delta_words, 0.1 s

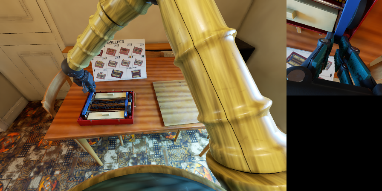R -323 493 570, -3 90 43, -100 -1 -5, 13. Base. Head -8 44. Camera 1372, 0 70 71, 100 0 0

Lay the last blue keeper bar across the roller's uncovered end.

R down 5 away 1 tipnear 1 close 13 B500500500
